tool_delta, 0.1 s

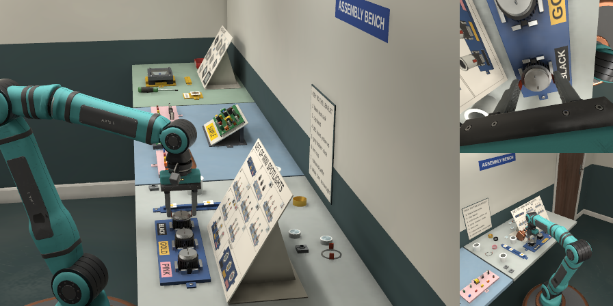R -145 797 1803, 0 100 0, -99 0 -14, 61. Base. Camera 858, 0 33 95, 100 1 0

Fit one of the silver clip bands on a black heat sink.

R500500501500500500509 B500500500
